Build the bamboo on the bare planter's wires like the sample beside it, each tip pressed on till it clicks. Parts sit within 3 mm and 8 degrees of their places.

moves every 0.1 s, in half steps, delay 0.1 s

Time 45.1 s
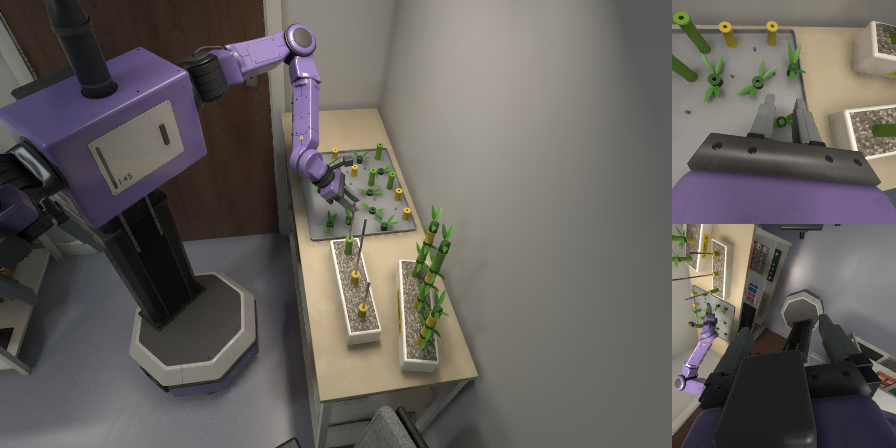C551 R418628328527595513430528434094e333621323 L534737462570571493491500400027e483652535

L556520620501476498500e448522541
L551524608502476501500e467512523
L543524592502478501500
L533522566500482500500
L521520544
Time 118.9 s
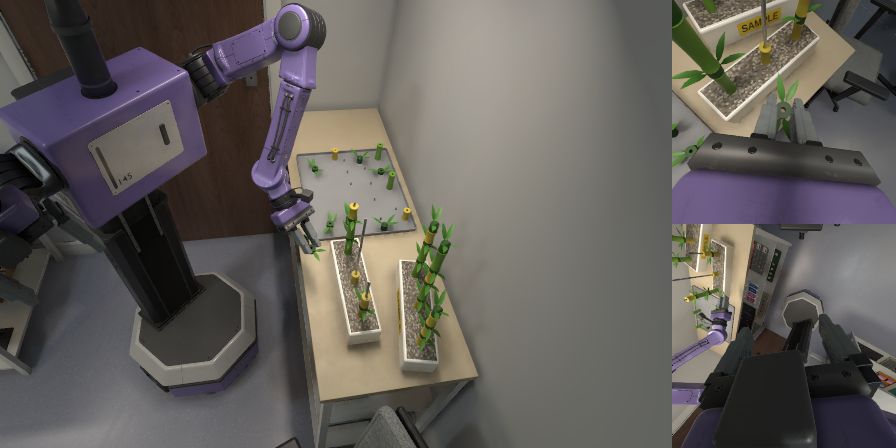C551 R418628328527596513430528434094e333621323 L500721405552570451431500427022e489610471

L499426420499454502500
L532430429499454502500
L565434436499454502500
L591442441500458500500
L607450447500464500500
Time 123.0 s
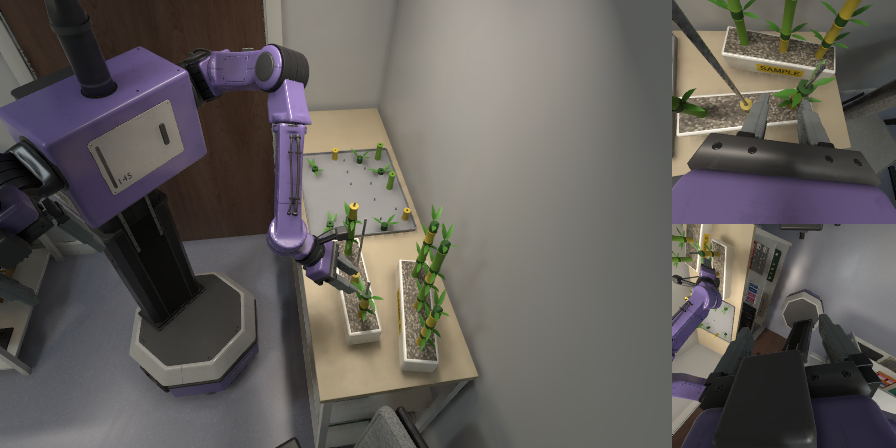C551 R418628328527596513430528434094e333621323 L526715380571570493490500400041e482619444

L500498523
L500500513
hold
hold
hold
L488498499
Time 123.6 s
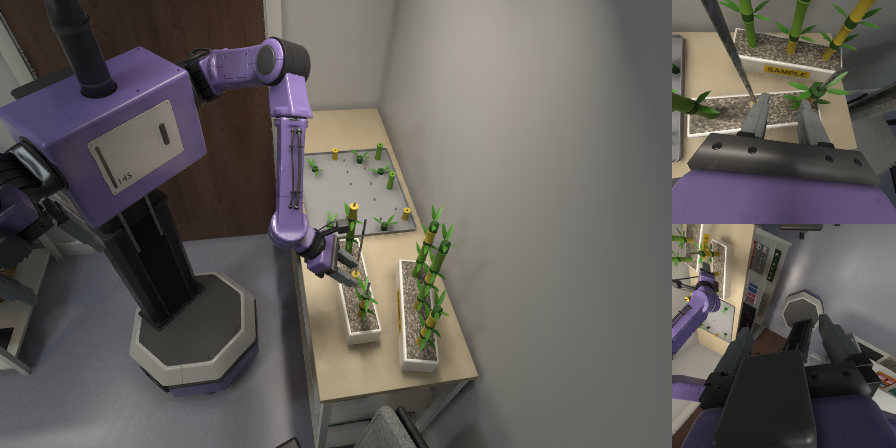C551 R418628328527596513430528434094e333621323 L526715384571570493490500400041e483617447

L476494499
L469486501
L469478507
L476456522499498502500
L483432538499496502500
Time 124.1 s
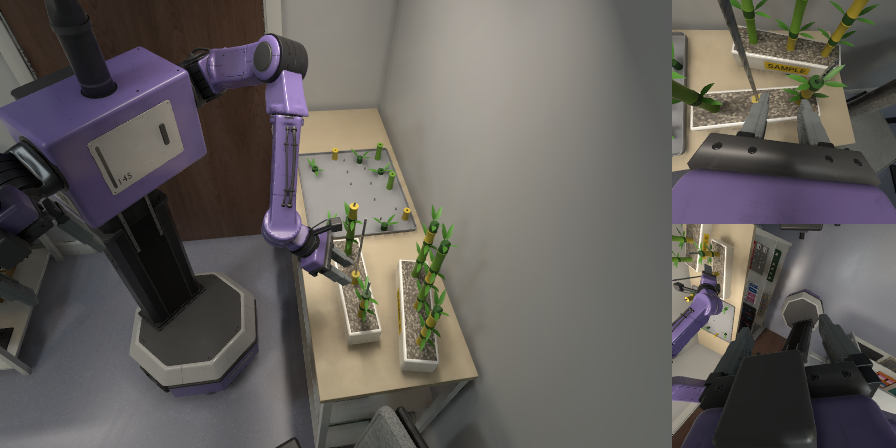C551 R418628327527596513430528434094e333621323 L522713384571570493490500400041e481614447

L491408557500494500500
L499396570500492500500
L509392580502492501500e476428596
L518396588502492501500
L534412597502492501500
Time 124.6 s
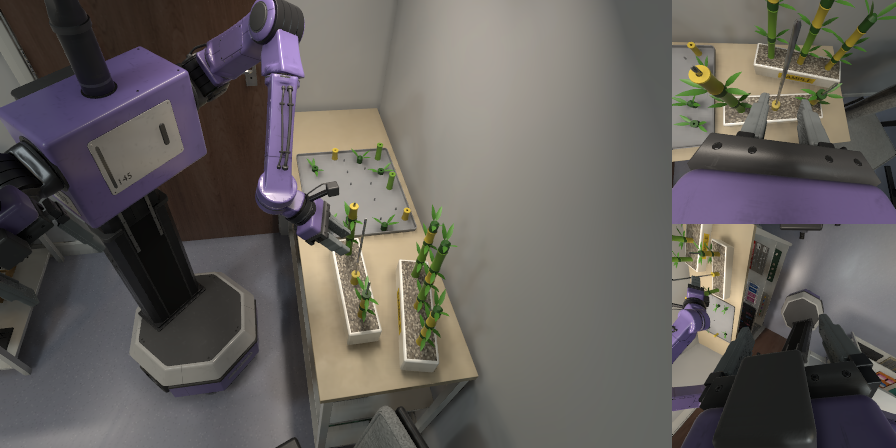C551 R418628328527595513430528434094e333621323 L520694396571571496494500400041e478601462

L547436602
L565472606500498500500
L576508604500502500500
L582540597501504498500e523522571
L584562588501508498500e530532556
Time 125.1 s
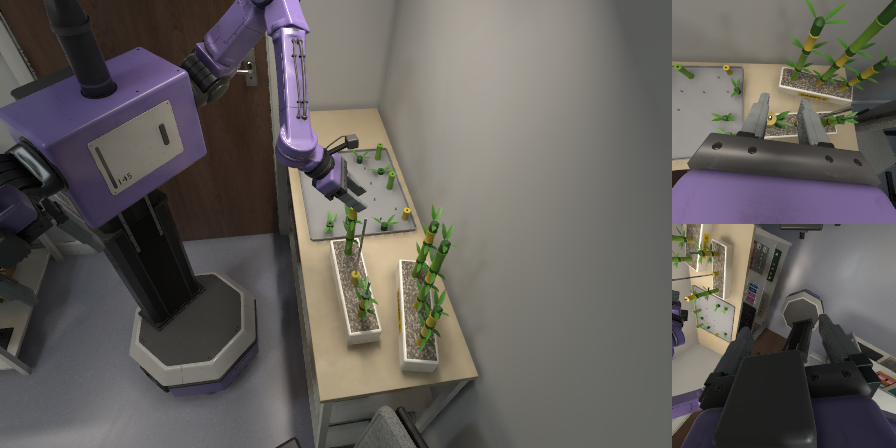C551 R418628328527595513430528434094e333621323 L531683417570571497496500400041e477595485

L580578580501510498500
L578586576500512500500
L575590573500512500500
L573594572500514500500
L569598571500516500500
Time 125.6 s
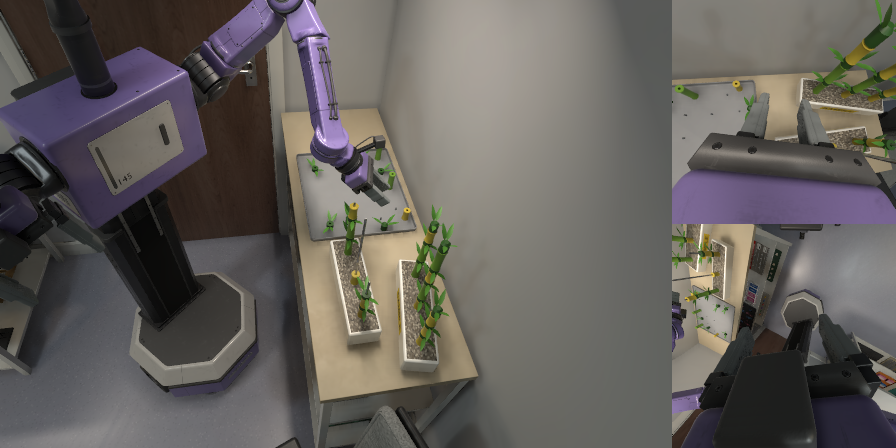C551 R418628327527595513430528434094e333621323 L549698434570571492489500401041e485604497

L567598570500516500500
L566598571500518500500
L563598572500518500500
L562600573500518500500
L560598572500518497500
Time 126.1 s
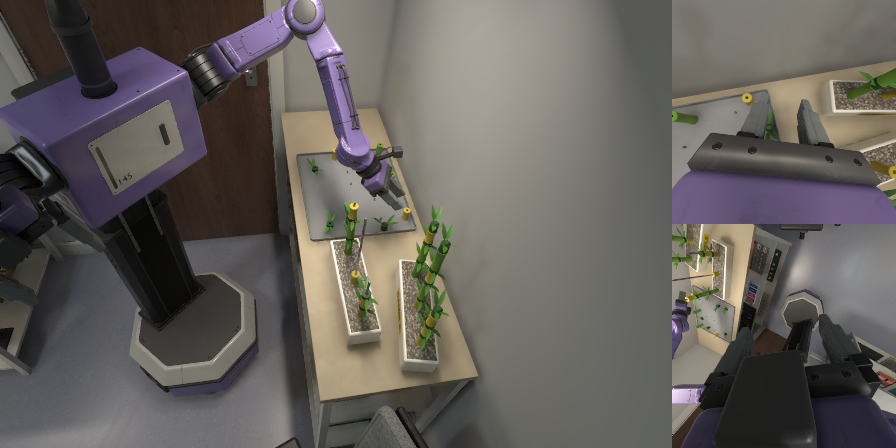C551 R418628328527595513430528434094e333621323 L563719449568571484477500403041e493620507

L554592567500516497500
L546580558498514499500
L534560544500510500500
L525542530500506500500
L513522515
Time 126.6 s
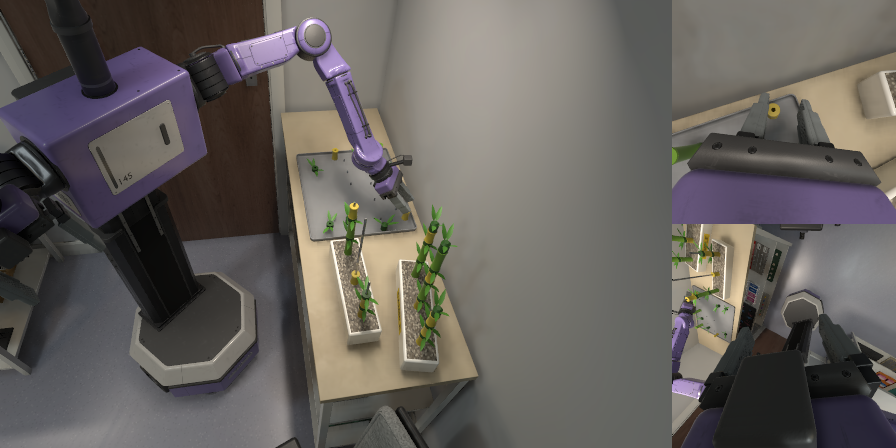C551 R418628328527596513430528434094e333621323 L574738463566571476466500406041e495638514

hold
hold
hold
L500508500
L500518500
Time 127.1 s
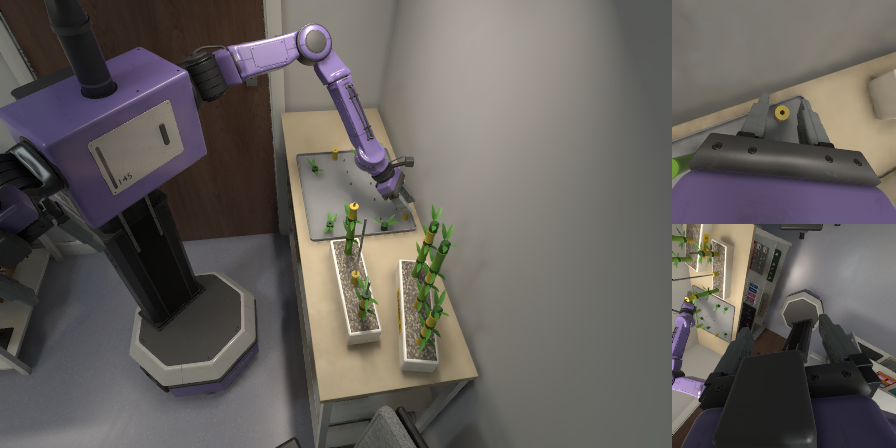C551 R418628328527596513430528434094e333621323 L576741465566571475465500406041e495641515

L500530500
L498534499
L500534500
L500528500
L500518500
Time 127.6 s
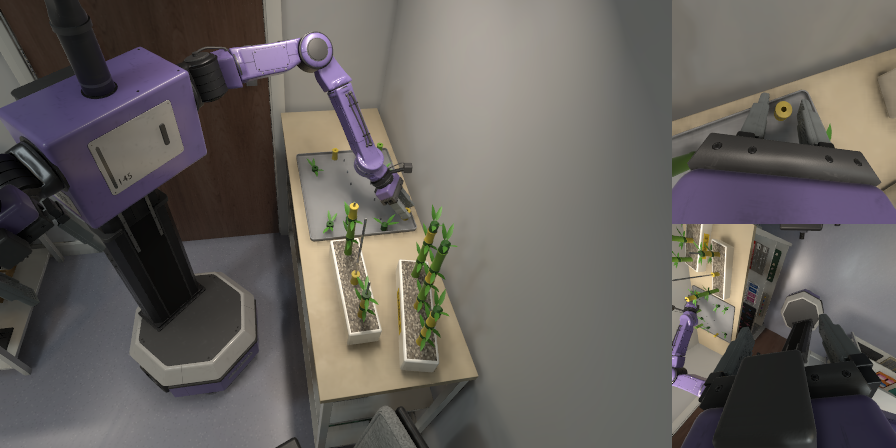C551 R418628328527596513430528434094e333621323 L576748465566571475465500406041e496645514

hold
hold
L499500502500502500476
hold
hold
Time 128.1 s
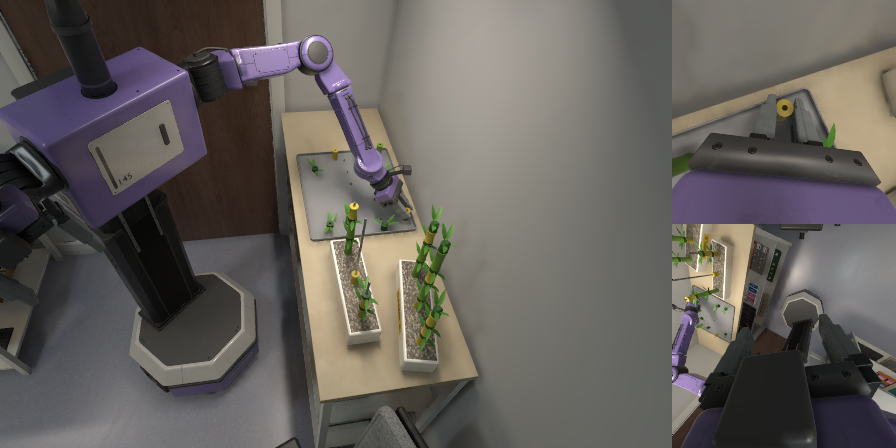C551 R418628328527596513430528434094e333621323 L576749464566571475465500406021e497647513

hold
hold
L500500500500500500495
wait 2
L501486498500500500504
L500474497
L496460492500498500500
L492450484500496500500e499454492
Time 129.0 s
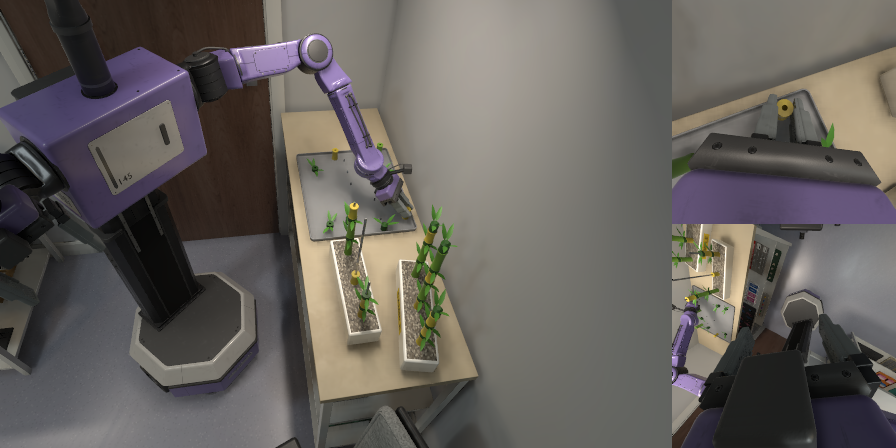C551 R418628328527596513430528434094e333621323 L576747464566571475464500407021e496646514

L487432465500494500500
L482416448500492500500
L476402433500490500500
L471396427500490500500
L469394423501490498500
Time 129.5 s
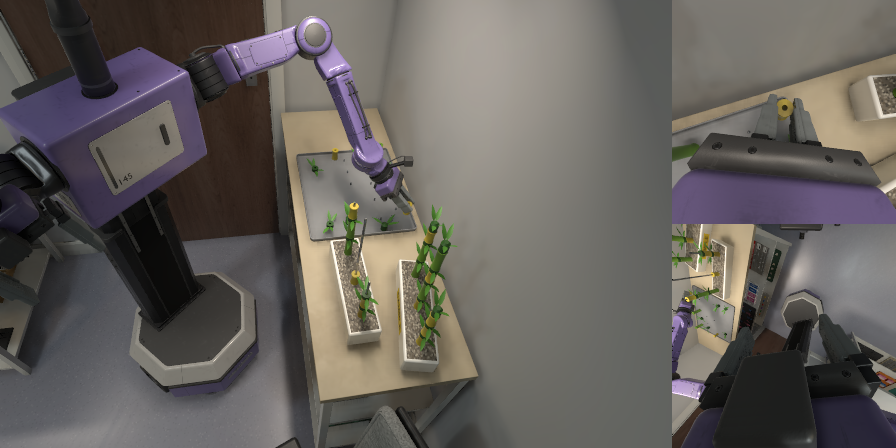C551 R418628328527596513430528434094e333621323 L573733457567571477468500405021e496633510

L467396419503490500500
L468398414502490501500e478410427
L466402410502492501500e473416424
L466404407500492500500e470426428
L464408406500494500500e467436431
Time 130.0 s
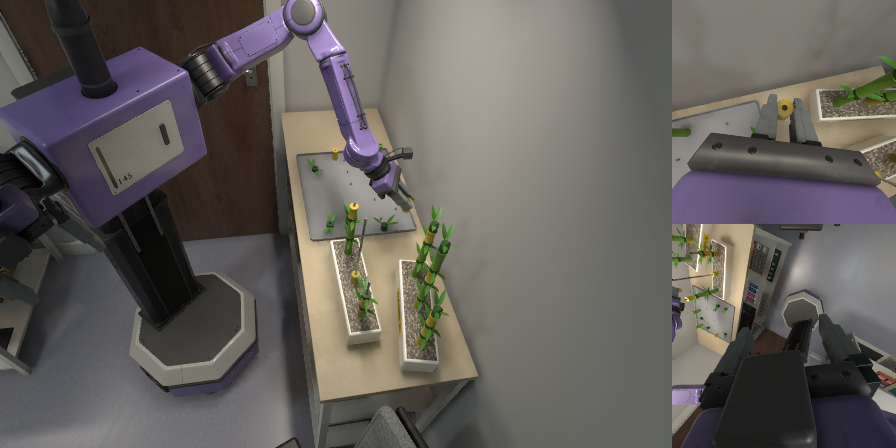C551 R418628328527596513430528434094e333621323 L566710439569571483475500403021e492614497

L465412402500494500500
L463416398
L461422394500496500500
L462428389500496500500
L460438385500494500500
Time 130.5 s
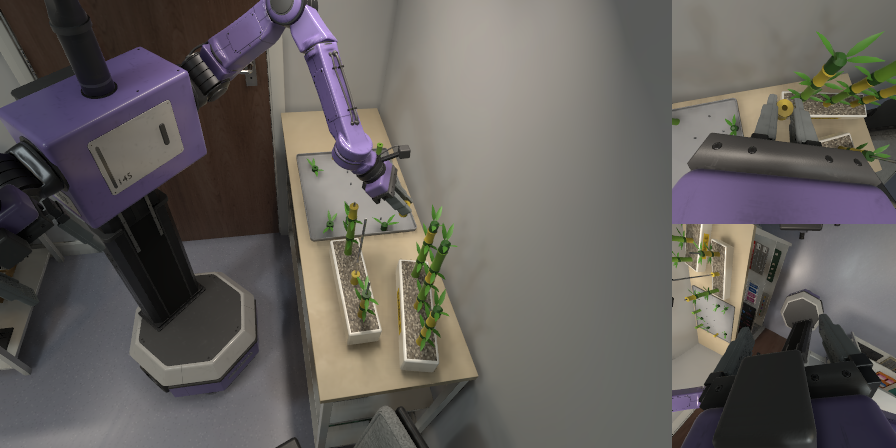C551 R418628328527596513430528434094e333621323 L558691418569570486479500402021e485602483

L459450380500494500500
L456468377499492502500
L453488378499492502500e478516397
L447516383498492499500
L441538391498492499500
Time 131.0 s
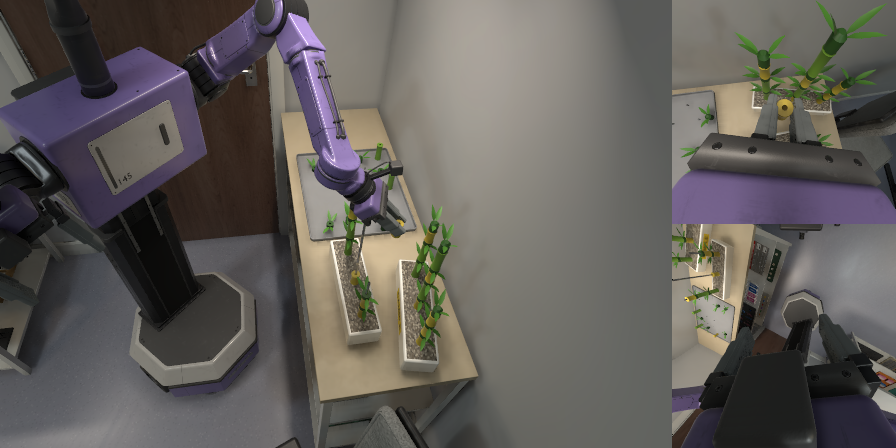C551 R418628328527596513430528434094e333621323 L549682392570571490485500401021e480602465

L441552409
L447552428500494500500
L458544450
L469532468
L484518485
